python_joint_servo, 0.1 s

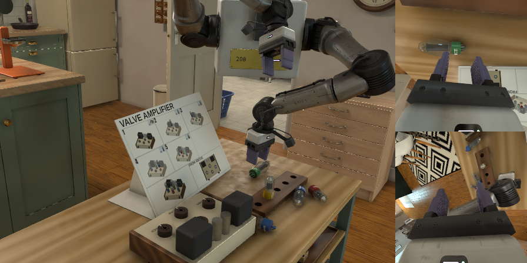R joints 129 14 -109 129 85 -72 -9, 392 0 408, 53 0 -85, -70 -56 -44, 59. L joints 83 9 -123 119 68 -59 -20, 287 -11 84, -8 -7 -99, 70 -72 -1, 47. Torso joints 351. Base. Camera 1469 -243 602, -94 2 -34, 1 100 4
right.servo_j([2.258, 0.236, -1.902, 2.252, 1.479, -1.258, -0.161])
right.gripper.move(0.059)
left.servo_j([1.448, 0.163, -2.147, 2.079, 1.189, -1.033, -0.343])
left.gripper.move(0.047)
torso.move(0.351)
base.move(0.000, 0.000, 0.000)

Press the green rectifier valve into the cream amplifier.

right.servo_j([2.257, 0.236, -1.903, 2.253, 1.476, -1.257, -0.159])
left.servo_j([1.491, 0.115, -2.203, 2.079, 1.183, -0.989, -0.604])
torso.move(0.353)
